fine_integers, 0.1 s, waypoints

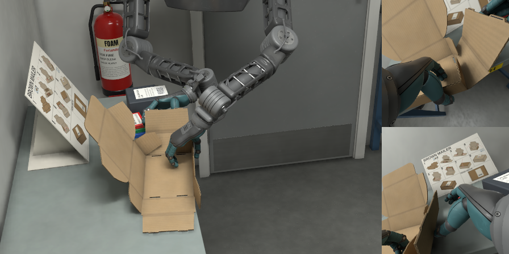R 553 -12 890, 86 -4 -52, 3 -99 12, 83, tips 15 -2 125, 21 96 126, 4 95 125, -12 96 122. L 651 108 842, -11 1 -99, -48 88 6, 53, tips 15 -13 124, 21 -81 126, 7 -80 126, -12 -82 122. Base. Camera 2157 675 1897, -81 -29 -51, -31 95 -5
55307,-1161,88963,26539,1273,14967,8263,1505,-199,12477,2088,9591,12601,415,9536,12542,-1238,9570,12193,65129,10849,84164,7502,-29396,-556,5281,1527,-1283,12424,2081,-8111,12560,672,-8016,12630,-1244,-8161,12189,0,0,0

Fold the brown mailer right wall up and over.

55262,-1110,88648,27081,1580,14830,9001,1509,-605,12444,2082,9899,12575,420,9907,12516,-1237,9998,12197,67930,11874,84508,7682,-29499,1056,5291,1507,-1261,12426,2109,-8138,12558,410,-8074,12644,-1293,-8241,12189,-9,17,3
